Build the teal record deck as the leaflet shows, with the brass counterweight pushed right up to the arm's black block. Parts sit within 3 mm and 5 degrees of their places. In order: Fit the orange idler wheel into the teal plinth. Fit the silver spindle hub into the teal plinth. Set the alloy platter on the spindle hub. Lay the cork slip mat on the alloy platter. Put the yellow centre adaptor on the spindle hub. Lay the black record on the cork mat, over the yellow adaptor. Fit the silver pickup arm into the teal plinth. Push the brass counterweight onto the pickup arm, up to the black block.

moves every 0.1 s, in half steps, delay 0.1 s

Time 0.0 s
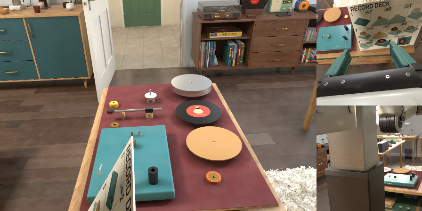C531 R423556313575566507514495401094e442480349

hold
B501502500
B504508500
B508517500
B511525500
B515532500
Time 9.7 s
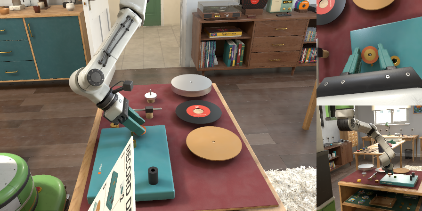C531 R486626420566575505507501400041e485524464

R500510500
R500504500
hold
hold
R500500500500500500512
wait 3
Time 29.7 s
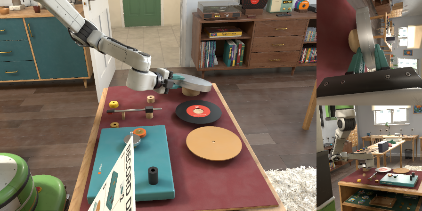C531 R523623503573536559528407522027e422573523

R517466513477500529500
R519464515477500529500
R523464519475500529500
R527466521475500529500
R529468523475500529500
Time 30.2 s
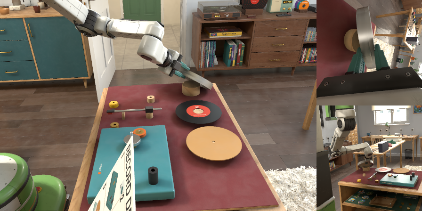C531 R528614507559565548551424540027e427564530

R531470525475500529500
R533474526475500529500
R533476526475500529500
R533480528475500529500
R535482530475500531500
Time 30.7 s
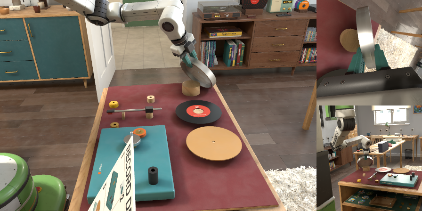C531 R537606514539586531568450554027e439553532

R535482528477498531500
R531476525477498529500
R513444511481500523500
R500412500487500515500
R494406496494500508500
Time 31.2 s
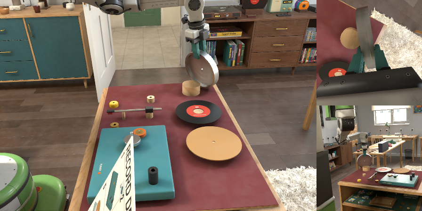C531 R544600520514598512577482561027e454541527

R494424494496500506500
R496454496498500502500
hold
hold
hold
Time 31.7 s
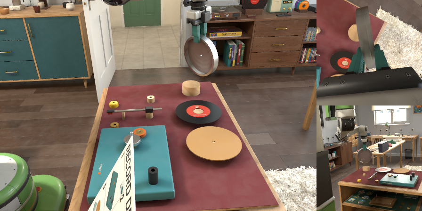C531 R543584519509599507578488562027e456534529

hold
B496501500
R500494500 B485503500
B471506500
B458509500
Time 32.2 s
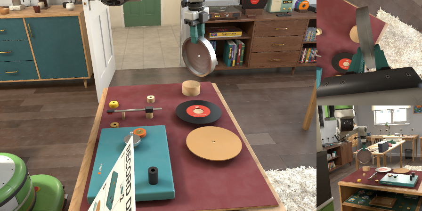C531 R539585520509599507578488562027e454534529

B449510500
B446511500
B449510500
B456509500
B468506500
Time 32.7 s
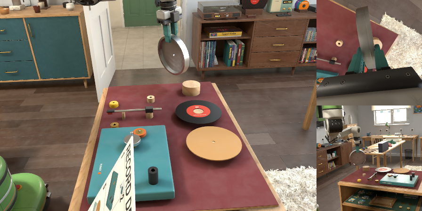C531 R511585524509599507577488562027e427534533

B483503500
hold
hold
hold
hold
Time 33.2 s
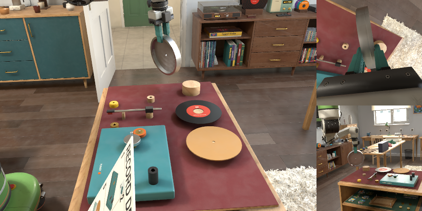C531 R505585524509599508578488562027e418534534

hold
R498494492
R496494456500510498500
R492496416500520498500
R491498388500524498500
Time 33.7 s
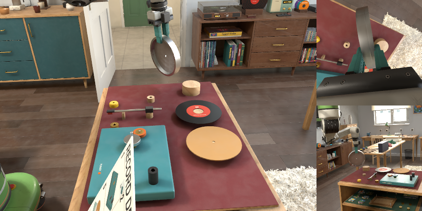C531 R504585519510599507580488558027e418535534

R489496384502524498500
R488496384502526498500e519510473
R489496386500526498500e523506471
R491496384500526498500e524506465
R491496384500526498500e528506459
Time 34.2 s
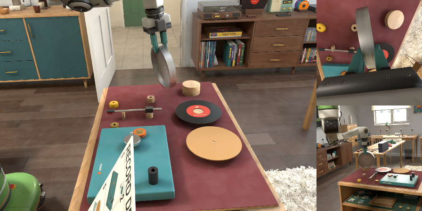C531 R502585489512599505591487539027e422539527

R489496384500526498500e528502459
R489496384500526498500e530502455
R489496384500526496500e532500448
R489496384500526496500e531498444
R489496386500526498500e531496440
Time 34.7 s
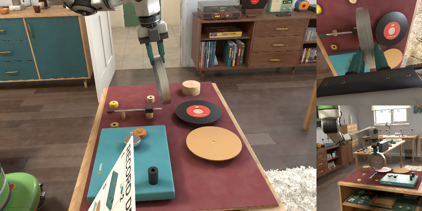C531 R499586458515599502598485516027e430541515

R489496384502526498500e533494436
R489496384502524498500e531492432
R489496384500524496500e529490431
R491494386500526496500e525490427
R491496386500526498500e522488423
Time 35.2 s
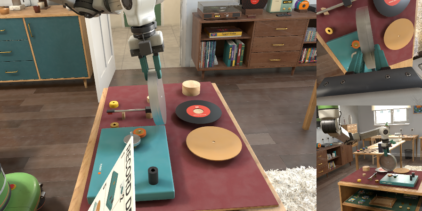C531 R496586428516599499598484493027e438539497

R489496384500526498500e520486419
R489498390500524496500e516488421
R492508422500518496500e507496442
R496516458500510498500e500504468
R497514486e499504488
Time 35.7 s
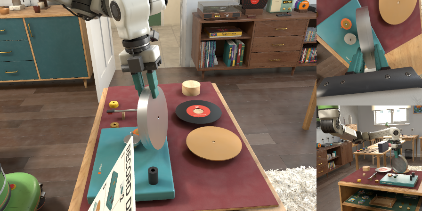C531 R494589402517598495595483473027e443537477

R498502496e500502498
Re500498502
hold
hold
hold
hold
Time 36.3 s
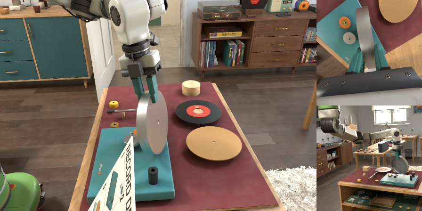C531 R494590401517599496595483472027e442538475

hold
R500492500498500498500
hold
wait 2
R492504502500500494500
R486514505497500488500
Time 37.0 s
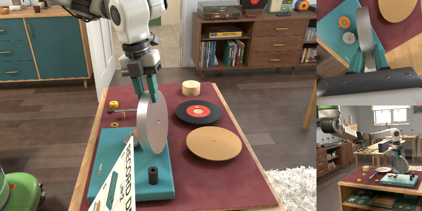C531 R494590401517598495595482473027e442538476

R478516507495500484500
R472510507493500480500
R462508510493500472500
R455512514491500468500
R453516514488500467500e467538560
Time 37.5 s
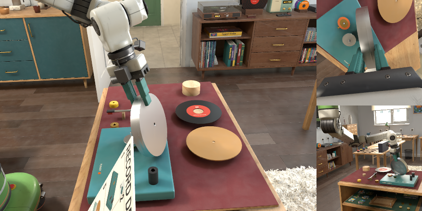C531 R488594403533594491590466474027e438545485

R453520514490500464500
R455522512490500464500
R455526512490500464500
R458528510490500464500
R460530510490500466500
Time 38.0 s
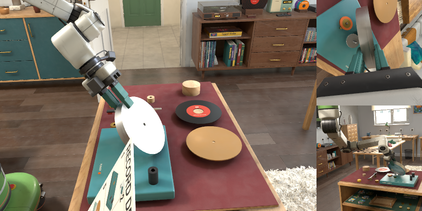C531 R476600407562577482574436479027e428556500

R466530510490500468500
R472528507493500470500
R476526507493500474500
R480526507493500478500
R484522507495500480500
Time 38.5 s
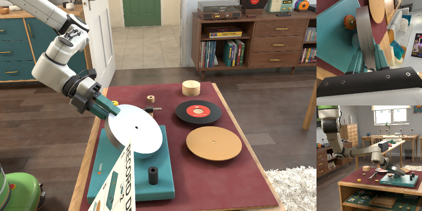C531 R468608409581554477552416485027e415567506

R486520503495500482500
R488516503495500484500
R490514502497500486500
R492512502497500486500
R494512502495500484500
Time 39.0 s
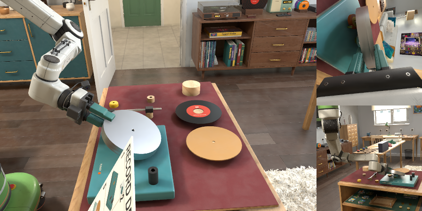C531 R464614410589539475537408489027e409572508

R496514502495500484500
R498512502495500484500
R500514502495500484500
R500516500495500484500
R500516500497500484500
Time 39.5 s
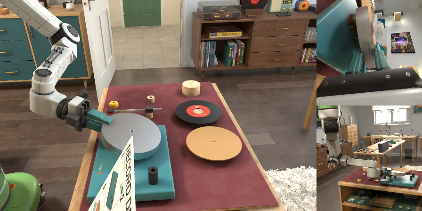C531 R463617410593524473523403494027e405575507

R498516500497500484500
R498516500495500486500
R498516500495500488500
R498514500498500490500
R500514500
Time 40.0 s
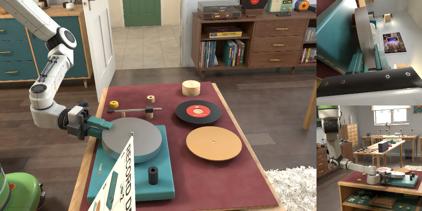C531 R463622410595512472511401497027e402579504

R500510500
hold
hold
hold
hold
hold
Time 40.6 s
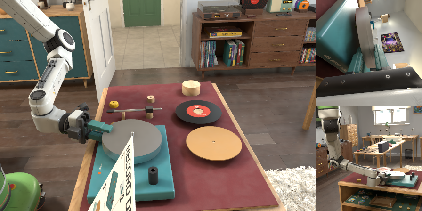C531 R463624410596509472509400497027e401580503

hold
R498500498
hold
hold
hold
R500498500500500500514
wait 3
